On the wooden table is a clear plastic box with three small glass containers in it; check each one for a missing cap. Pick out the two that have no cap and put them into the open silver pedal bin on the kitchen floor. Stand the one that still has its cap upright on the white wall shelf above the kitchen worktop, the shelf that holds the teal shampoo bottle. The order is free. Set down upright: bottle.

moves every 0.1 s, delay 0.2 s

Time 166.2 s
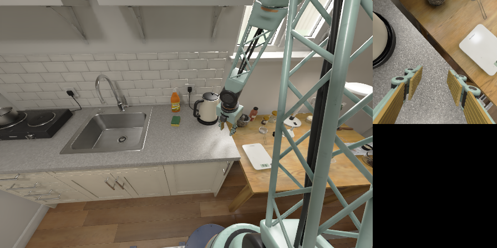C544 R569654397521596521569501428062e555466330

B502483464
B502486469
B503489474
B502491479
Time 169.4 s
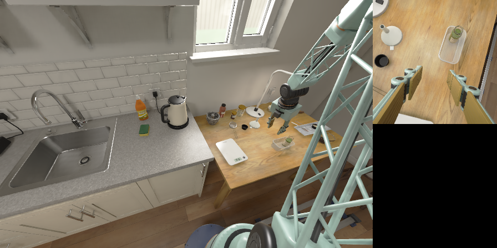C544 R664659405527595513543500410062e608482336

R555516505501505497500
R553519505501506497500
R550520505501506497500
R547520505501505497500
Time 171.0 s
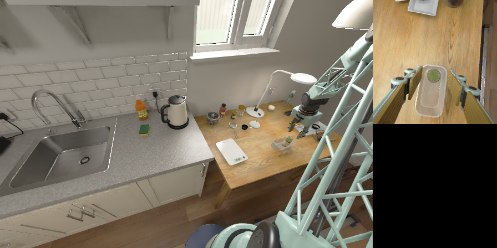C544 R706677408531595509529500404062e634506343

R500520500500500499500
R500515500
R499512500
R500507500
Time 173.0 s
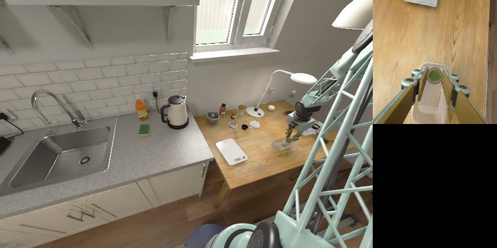C544 R706688408532594509529499404034e636512347

R500474500
R500469501
R500464500
R500464500
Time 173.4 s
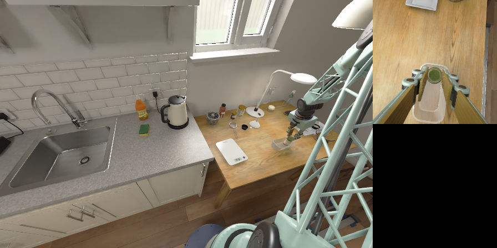C544 R706680408532594509529500404033e633506343

R499465500
R496466499
R489467499
R479471498500499500500
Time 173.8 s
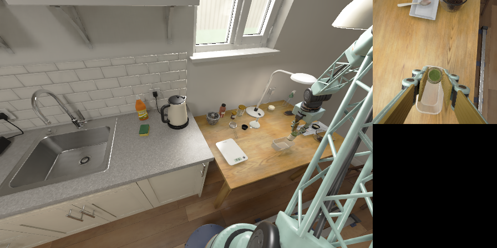C544 R705665408532594509529500404033e628496338

R465479498500496500500
R454485496499495501500
R448489496499495501500
R446492495499495502500
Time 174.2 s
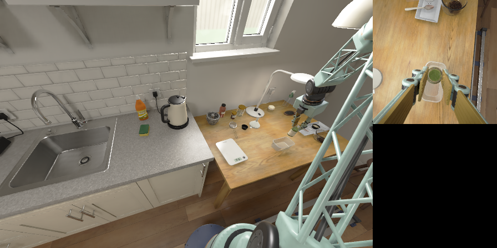C544 R694653408532594511532500405033e618486333

R446493495499495502500
R447493495499494502500
R446493495498494502500
R446493495499495502500
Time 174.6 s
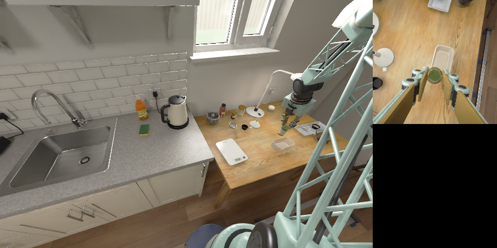C544 R671650406532594514540500408033e604477330

R446493495499495502500
R446493495499495503500
R447493495499495503500
R447494495499495502500
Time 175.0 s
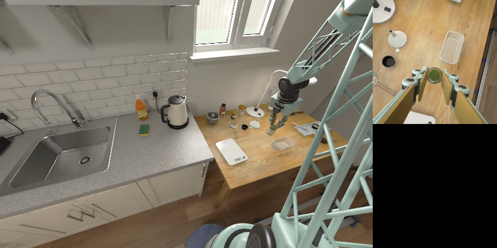C544 R648646404530594516547500412033e591470327

R446493495499494502500
R445493495499494502500
R446493495499495502500
R446494495499495502500
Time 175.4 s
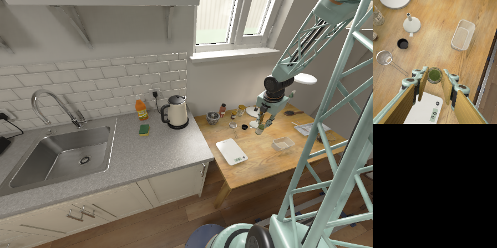C544 R624643402528594518554500416033e578464323

R446494495499495502500
R446493495499494502500
R446494495499494503500
R446494495499495503500
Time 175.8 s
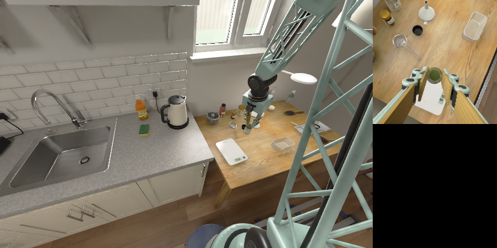C544 R601639400527594520560499420033e565460319

R448494495499495502500
R450494496499495502500
R462496497499496502500
R476498498499497503500
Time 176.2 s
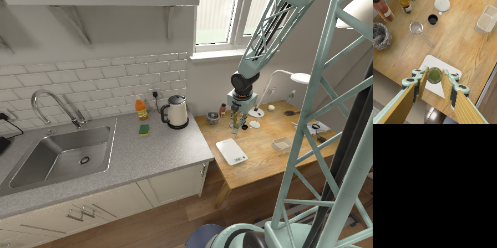C544 R578636398525595521567499425033e554457314

R489500499
hold
hold
hold
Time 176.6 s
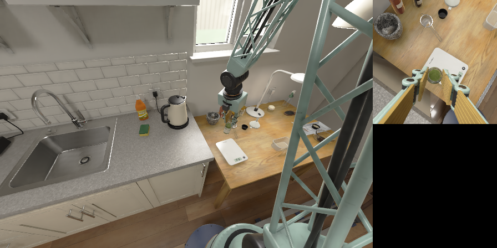C544 R569635397522595521569500428033e551457313

hold
B500501503
B499503507
B498506513
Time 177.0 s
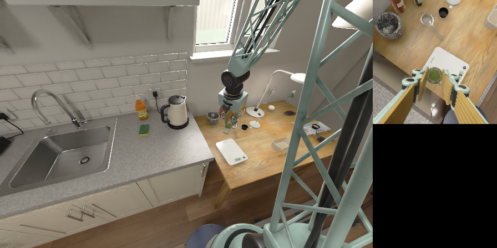C544 R569635397521595521569501428033e551457313

B498509518
B497511523
R500500500500500499500 B496513528
B496517534
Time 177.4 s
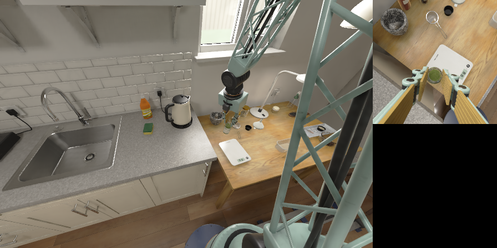C544 R569635397521595521569500428033e550457313

B496520539
R499499500 B496524543
B496527547
R499500500500500501500 B496531551
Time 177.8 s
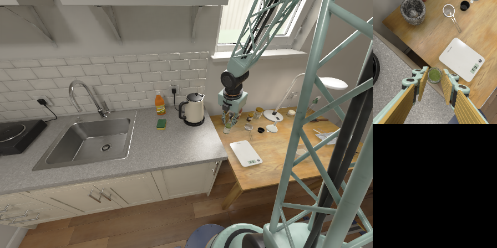C544 R569635397522595521569500428033e548457313

B497535556
B499539560
B500543563
B502547567
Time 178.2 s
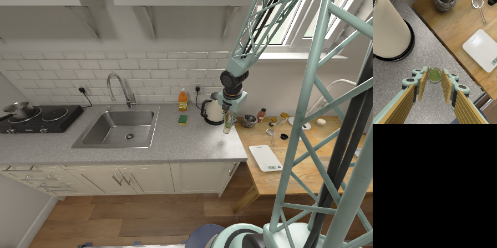C544 R569635397522595521569500428033e547457313

B505551570
B509555573
B513559576
B516561578
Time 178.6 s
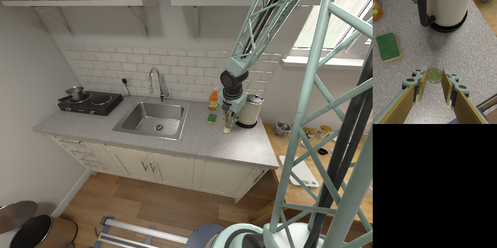C544 R569635397522595521569500428033e546457314

B520563580
B525564581
B531564583
B536564584
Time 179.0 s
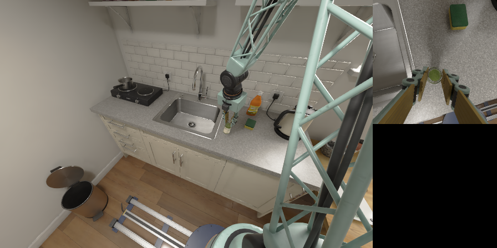C544 R569635397523595521569499427033e545457315

B540563585
B544561585
B548558585
B552554585
